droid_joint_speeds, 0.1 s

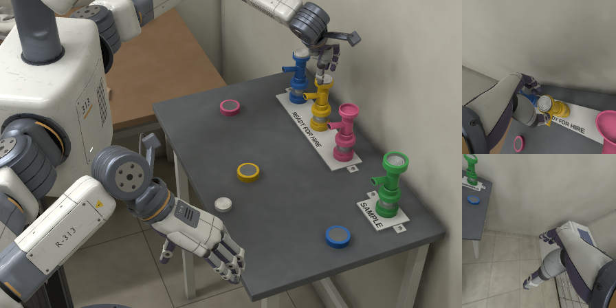R joints 113 89 -83 135 85 -86 47, 400 -330 319, 0 0 -100, 100 0 0, 96, tips 15 -12 123, 21 106 124, 4 106 125, -13 107 122, -28 104 102. L joints 100 59 -105 95 59 -95 108, 578 434 177, 0 0 -100, -30 -95 0, 52, tips 15 -13 124, 24 -80 125, 6 -80 125, -10 -42 57, -22 -40 52. Torso joints 740. Base. Camera 561 -1046 1186, -11 74 -66, 99 14 -1

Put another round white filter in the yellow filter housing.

[-0.03, 0.00, -0.02, 0.00, -0.03, 0.03, 0.00, 0.00, 0.000, 0.000, 0.000, 0.000, 0.000, 0.000, 0.000, 0.000, 0.000, 0.000, 0.000, 0.000, 0.000, 0.000, 0.000, 0.04, -0.09, -0.07, 0.17, 0.07, -0.09, 0.24, 0.44, -0.011, -0.012, 0.004, 0.000, 0.000, 0.000, 0.000, 0.013, 0.000, 0.001, 0.014, -0.005, 0.000, 0.000, 0.000, 0.011, 0.000, 0.000, 0.00]
